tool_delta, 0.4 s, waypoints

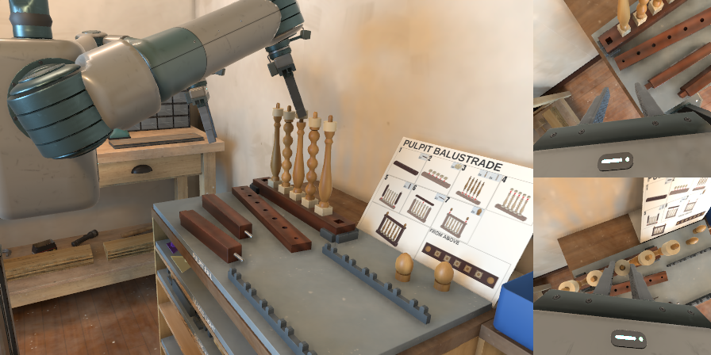R 104 172 1189, 38 93 0, 0 0 -100, 32. L -170 280 1319, 26 97 2, 8 0 -100, 60. Base. Camera 497, 1 30 95, 100 -3 0

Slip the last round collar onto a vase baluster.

R495500512500499500490 L499501499500500502501 B500500500
